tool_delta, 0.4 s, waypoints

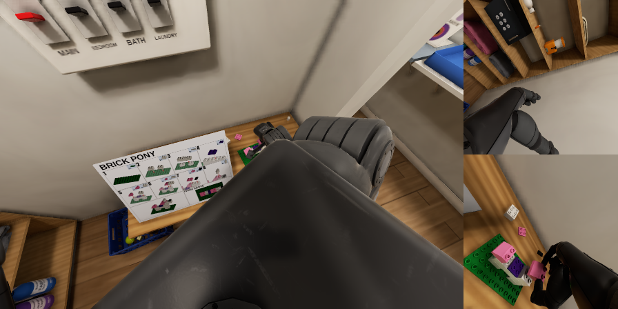R 150 603 396, 33 93 17, -47 0 88, 16, tips 16 25 107, 17 67 108, 7 45 63, -10 43 56, -22 42 51. L -633 310 79, -52 -13 84, 81 -40 44, 96, tips 15 12 123, 21 -106 124, 4 -106 125, -13 -107 122, -28 -104 102. Base. Head -44 62. Camera 1437, 0 88 47, 100 0 0

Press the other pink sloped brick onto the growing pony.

R507496499502498506485t501511495i503486493m500500500r500499500l500500500 L500501500500500500500 B500500500 E501500
